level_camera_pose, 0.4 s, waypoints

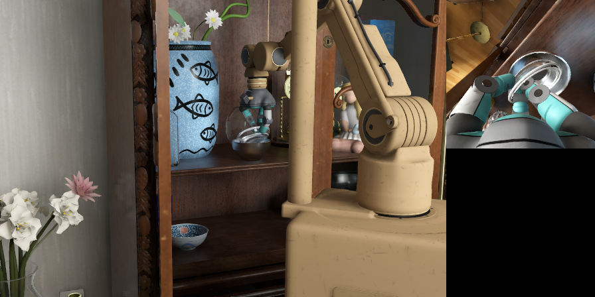R 109 235 1717, 4 100 -7, -56 8 83, 3, tips 0 -19 118, 8 4 119, -7 4 118. Camera 1162, 0 17 98, 100 0 0
R527559679504600493444508583003t500500500i500500500m500500500

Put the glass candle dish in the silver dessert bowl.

R527566680509599487445516582000t500514490i483490484m517491485
